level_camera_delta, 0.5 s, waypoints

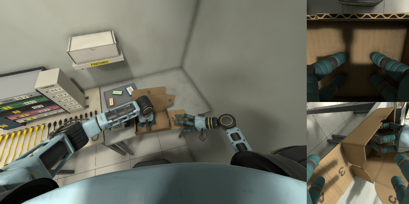R 161 596 235, -80 56 20, -55 -83 13, 103, tips 19 -60 131, 19 59 132, -19 59 131, -19 -59 132. L -43 662 269, 0 100 0, -99 0 -16, 32, tips 19 25 131, 19 -23 131, -19 -26 131, -19 28 131. Base. Head -7 57. Camera 1480, 0 84 54, 100 0 0

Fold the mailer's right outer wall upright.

R525581443507532519504t500499500i500503499m500503499r500497499 L498513499500500499499t500498500i500498500m500504500r500495500 B500500500
